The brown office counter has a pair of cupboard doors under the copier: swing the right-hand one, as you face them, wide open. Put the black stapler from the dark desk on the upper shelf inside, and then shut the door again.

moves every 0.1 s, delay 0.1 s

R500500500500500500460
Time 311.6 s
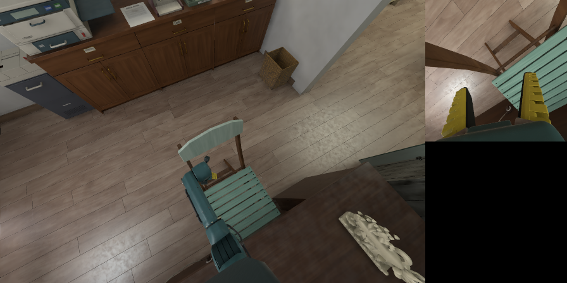C569 R491714279499600501600500507092e514630212

R498497496500504500460
R495492490500510500460
R491486481500518500460
R487479472500527500462
R484475466499534500500
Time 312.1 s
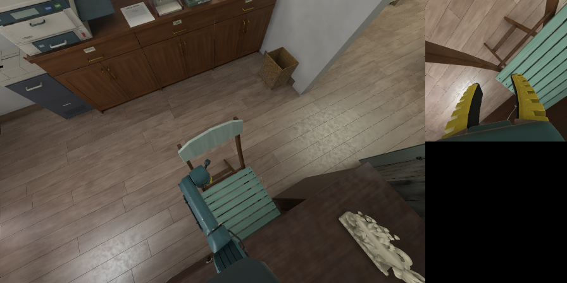C569 R487707271500600501598501480046e518631204

R483473464499536501500
R482476470501537501500
R482481479503538502500
R481487491505539504500
R481493502507538505500
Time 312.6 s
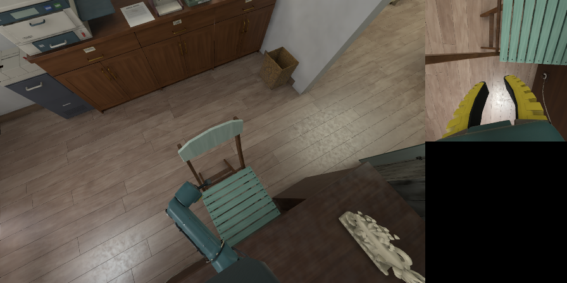C569 R477696258498600507561507421036e524631195

R480495506508537506500
R478494507509537509500
R477493505509537511500
R477492504508536513500
R475490503507535515500
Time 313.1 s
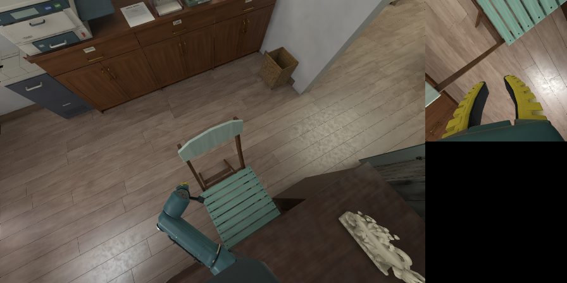C569 R465692261493596526494526404036e524631195

R474489501506534518500
R473487499504534520500
R473486497503533521500
R472486496502530522500
R473486494500527522500
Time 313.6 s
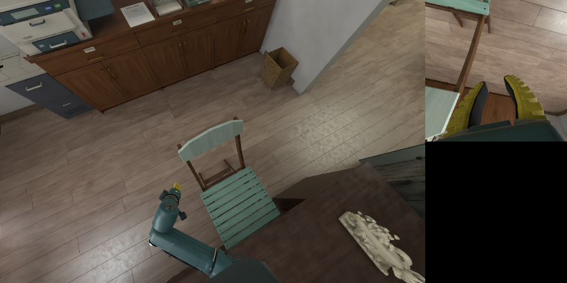C569 R450685260480589542431518430036e524632195

R478488494499522519500
R485492495499515514500
R492496497499508508500
hold
hold
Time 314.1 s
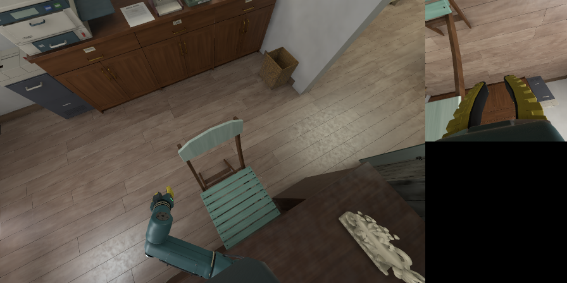C569 R443681258472584547414500449036e524632195

hold
hold
B501500500
B504500500
B508500501
B513500502
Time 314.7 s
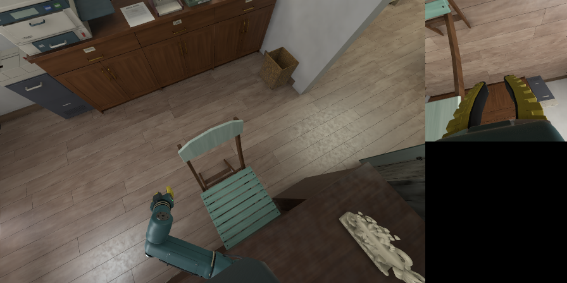C569 R443681258472584546414500449036e524632195

B517500502
B520500502
B524500503
B528500504
B532499504
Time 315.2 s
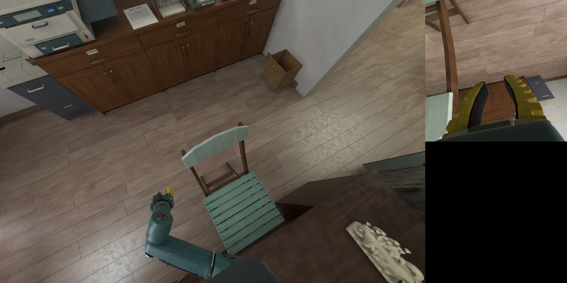C569 R443681258472584546414500449036e524632195

B536499504
B540500505
B543499506
B546498506
B549499506
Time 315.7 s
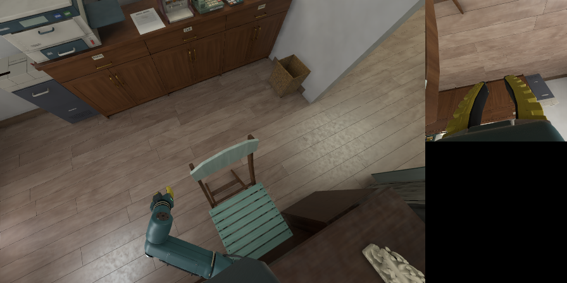C569 R443681258472584547414500449036e524632195

B552499506
B555498507
B558497507
B560497507
B563497508
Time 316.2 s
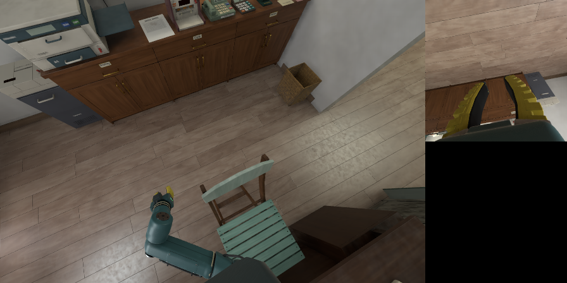C569 R443681258472584547414500449036e524632195

B565496508
B567495508
B569495508
B570495509
B571494509
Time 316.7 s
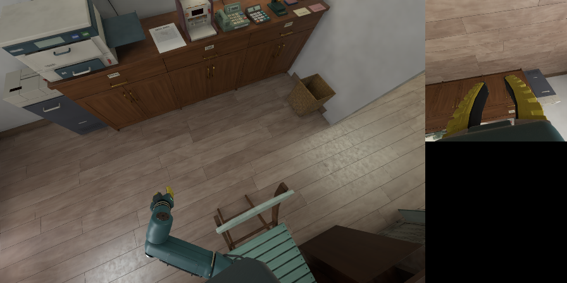C569 R443681258472584547414500449036e524632195

B572493509
B574493509
B574492509
B574491509
B574491509
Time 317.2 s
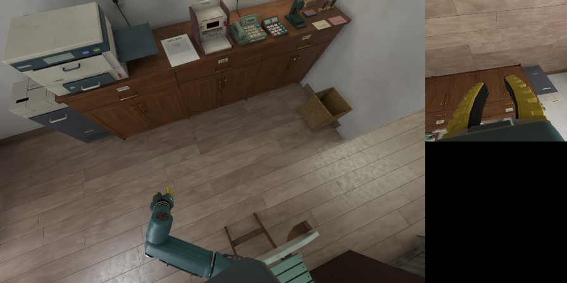C569 R443681258472584547414500449036e524632195

B575491509
B574490509
B574489509
B573489509
B572489509
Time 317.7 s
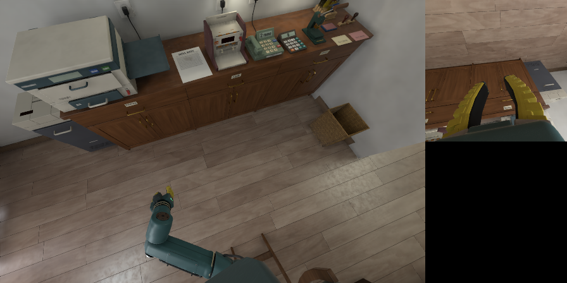C569 R443681258472584547414500449036e524632195

B570489509
B569488509
B567488509
B566488508
B564488508
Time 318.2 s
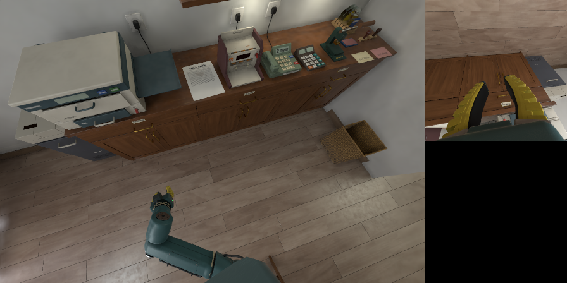C569 R443681258472584547414500449036e524632195

B561488508
B558488507
B556488507
B554489507
B551489506
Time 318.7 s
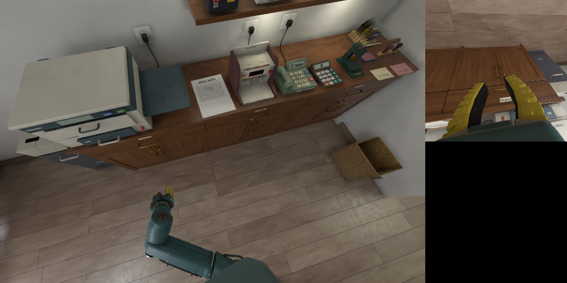C569 R443681258472584547414500449036e524632195

B547489506
B544490506
B541490505
B537491504
B534492504
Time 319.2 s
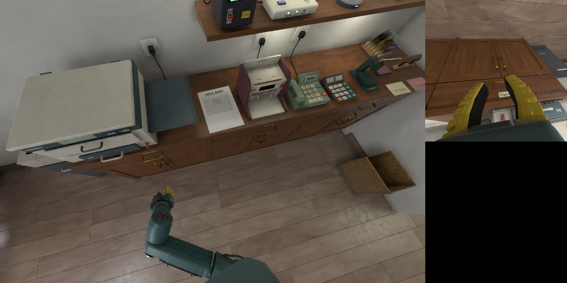C569 R443681258472584547414500449036e524632195

B530492504
B526493504
B523495503
B519495502
B515496502
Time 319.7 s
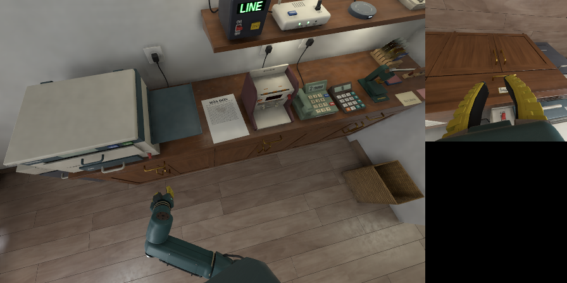C569 R443681258472584546414500449036e524632195

B511497502
B507498501
hold
hold
hold
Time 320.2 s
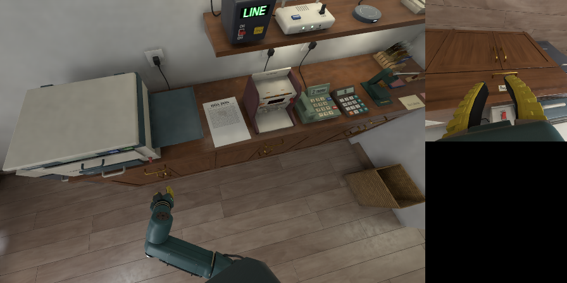C569 R443681258472584546414500449036e524632195

hold
hold
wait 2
R500502500
R500507500e500507500
R500513500e500515500
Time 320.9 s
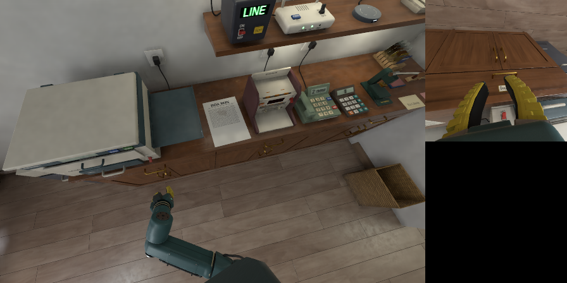C569 R443682258472584546414500449036e524632195

R500518500e500520500
R500523500e500521500
R500527500e500521500
R500525500e500521500
R500520500e500521500
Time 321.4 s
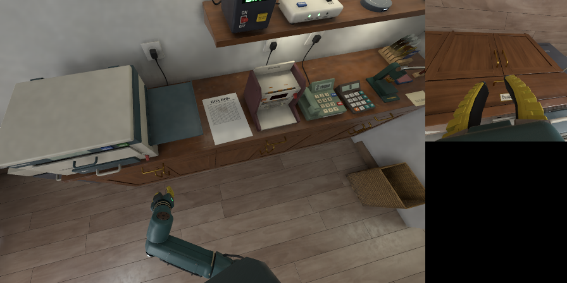C569 R443683258472584546414500449036e524633195

R500519500e500521500
R500520500e500521500
R500521500e500521500
R500521500e500521500
R500521500e500521500
